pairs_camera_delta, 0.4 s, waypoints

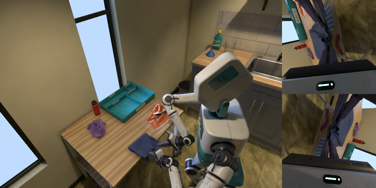R 145 391 1305, -67 33 66, -61 -74 -26, 5. L 74 442 1251, -44 9 89, 42 90 11, 8. Base. Camera 1132, -7 -78 -62

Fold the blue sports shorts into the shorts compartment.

R: position x=+0 y=+0 z=+0 rotation rx=+0.1 ry=+0.0 rz=+0.0 grip=-1 | L: position x=-1 y=+0 z=+1 rotation rx=+3.1 ry=-1.8 rz=+2.0 grip=+44 | base forward=+0 left=+0 turn_left=+0.0
